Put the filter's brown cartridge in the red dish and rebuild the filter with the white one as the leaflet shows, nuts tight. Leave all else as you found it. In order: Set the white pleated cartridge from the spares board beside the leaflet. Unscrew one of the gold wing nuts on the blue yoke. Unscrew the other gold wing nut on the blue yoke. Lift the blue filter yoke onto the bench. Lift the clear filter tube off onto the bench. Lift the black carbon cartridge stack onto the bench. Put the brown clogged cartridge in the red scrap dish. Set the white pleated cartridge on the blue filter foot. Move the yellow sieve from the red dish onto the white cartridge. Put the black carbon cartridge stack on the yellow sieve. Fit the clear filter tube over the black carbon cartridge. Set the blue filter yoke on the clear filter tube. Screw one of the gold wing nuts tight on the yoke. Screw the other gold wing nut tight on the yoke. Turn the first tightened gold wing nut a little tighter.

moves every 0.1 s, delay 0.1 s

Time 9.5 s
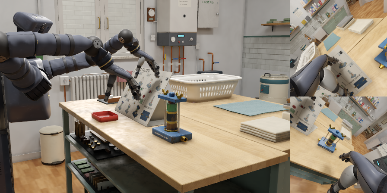C511 R478556538500600500594500535096t515488623i521606624m504606625r487607622l472604602e390506481 L502547638500600500406500465096t515512623i521394624m504394625r487393622l472396602e428528686

hold
L495500506499500500500
L487499516498500499500
L478499529497500499500
L470500540496501499500
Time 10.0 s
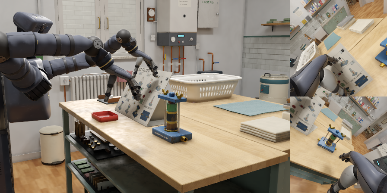C511 R478556537500600500594500535096t515488623i521606624m504606625r487607622l472604602e390506481 L498547643501600498406500465096t515512623i521394624m504394625r487393622l472396602e426529690

L467501545496501499500
L467502547496500499500e468511548
L469503547496500499500
L470503547497501500500
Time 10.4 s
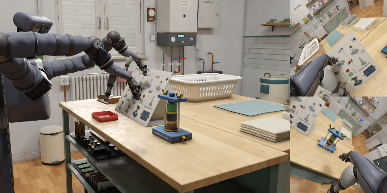C511 R478556538500600500594500535096t515488623i521606624m504606625r487607622l472604602e390506481 L485548662504600492406501466096t515512623i521394624m504394625r487393622l472396602e415534711

L470505548497501500500
L471506549497501499500
L473507550497500500500
L474508550497500500500e453512527
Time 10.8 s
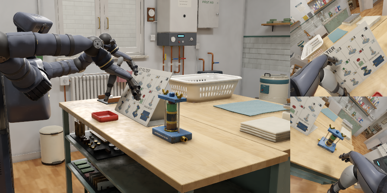C511 R478556538500600500594500535096t515488623i521606624m504606625r487607622l472604602e390506481 L471550686505599487406500467096t515512623i521394624m504394625r487393622l472396602e393543731

L475509550497501499500e450510524
L475510550497501499500
L476511550497500499500
L478512550497500500500
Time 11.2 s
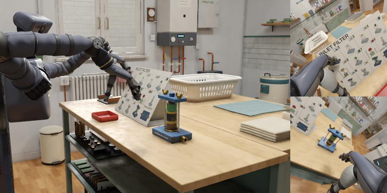C511 R478556538500600500594500535096t515488623i521606624m504606625r487607622l472604602e390506481 L461554704506598483405500468096t515512623i521394624m504394625r487393622l472396602e376546738

L479513551497500500500
L480513551498500499500
L480515551498500499500
L481516551497500499500
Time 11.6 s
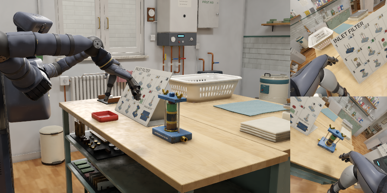C511 R478556538500600500594500535096t515488623i521606624m504606625r487607622l472604602e390506481 L452560727507598479405500468096t515512623i521394624m504394625r487393622l472396602e357549742

L483517551497500499500
L484519550497500499500
R500500500 L485521550497501499500
L486522550497501499500
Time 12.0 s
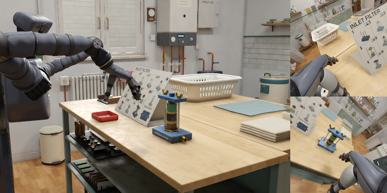C511 R478556538500600500594500535096t515488623i521606624m504606625r487607622l472604602e390506481 L445568749508596474405500468096t515512623i521394624m504394625r487393622l472396602e345550742

L488523549497500499500
L489525548498500499500e504502501
L491526542498500499500e506504500
L494525534498500499500e509505500
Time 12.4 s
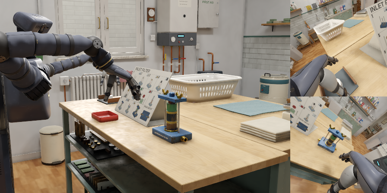C511 R478556538500600500594500535096t515488623i521606624m504606625r487607622l472604602e390506481 L439579772510595469405500469096t515512623i521394624m504394625r487393622l472396602e344552741

L496522523498500499500
L498516513
L499511506499500500500
hold
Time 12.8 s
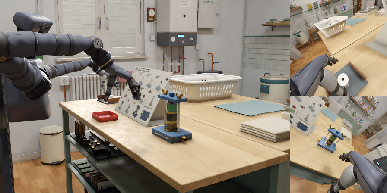C511 R478556538500600500594500535096t515488623i521606624m504606625r487607622l472604602e390506481 L438587779511594467405500469096t515512623i521394624m504394625r487393622l472396602e347554741

hold
hold
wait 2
Li499500500m500508500r500502501
Li497500500m500530494r500525500l501510505
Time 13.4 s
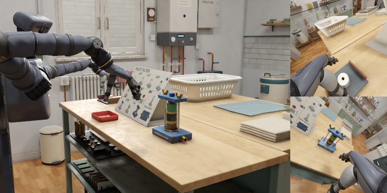C511 R478556538500600500594500535096t515488623i521606624m504606625r487607622l472604602e390506481 L438587779511594466405500469096t515512623i521394624m504395625r487393622l472396602e347554741

Li495500500m501553474r501555484l504540505
Li495500500m502552453r502560458l507562484
Lm502531456r502540446l506553457
Lm501510474l503526455
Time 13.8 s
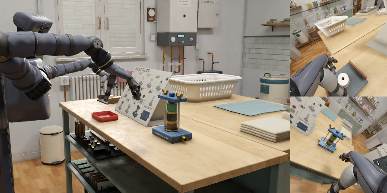C511 R478556538500600500594500535096t515488623i521606624m504606625r487607622l472604602e390506481 L438587779511594466405500469073t515512623i516395624m505452590r489454595l477449600e347554741

Ll500503472
Lm500501498r500500495l500499491
Ll500499497
L500502500t500495502i500511502l501500498
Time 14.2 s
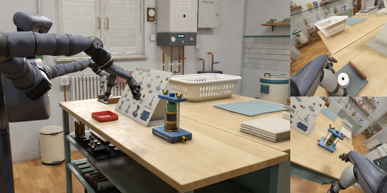C511 R478556538500600500594500535096t515488623i521606624m504606625r487607622l472604602e390506481 L438587779511594467405500469072t515512623i515395624m506456575r490460567l478461561e347554741

L500508499t500488502i500517502
L499514499t500489501i500516501
L498517500t500488500i500511500
L498518500t500491500i500511500
